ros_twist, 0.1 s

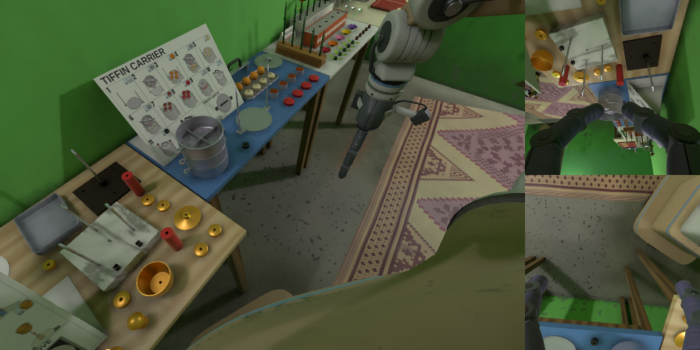R 301 -386 229, 0 1 -100, -49 87 1, 126, tips 0 -74 146, 0 74 147. L 497 387 324, 17 -60 -78, 96 27 0, 17, tips 0 17 146, 0 -16 146. Base. Camera 86 -36 623, 52 -28 -81, -48 -88 0

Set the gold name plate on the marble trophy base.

right_twist: {linear: {x: -0.002, y: 0.005, z: 0.002}, angular: {x: 0.00, y: 0.00, z: 0.00}}
right_gripper: {position: 0.126}
right_thumb: {thumb_x: 0.000, thumb_y: 0.000, thumb_z: 0.000}
right_index: {index_x: 0.000, index_y: 0.000, index_z: 0.000}
left_twist: {linear: {x: 0.016, y: 0.155, z: -0.148}, angular: {x: 0.28, y: 0.16, z: 1.10}}
left_gripper: {position: 0.017}
left_thumb: {thumb_x: 0.000, thumb_y: 0.000, thumb_z: 0.000}
left_index: {index_x: 0.000, index_y: 0.000, index_z: 0.000}
cmd_vel: {linear: {x: 0.000, y: 0.000}, angular: {z: 0.00}}
